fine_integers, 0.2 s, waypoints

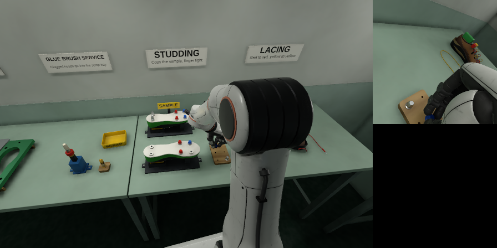R 572 -145 88, -1 0 -100, 36 -93 0, 6, tips 21 52 176, 33 77 178, 9 80 178, -14 58 86, -31 57 78. Base. Camera 24 138 761, 73 -17 -67, -22 -97 0
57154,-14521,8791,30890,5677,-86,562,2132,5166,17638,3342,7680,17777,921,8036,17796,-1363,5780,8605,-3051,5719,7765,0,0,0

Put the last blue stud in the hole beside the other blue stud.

56802,-13918,11556,29330,11207,-86,0,2138,5523,17539,3350,7611,17819,907,7772,17697,-1376,5804,8595,-3011,5716,7745,-13,-8,0
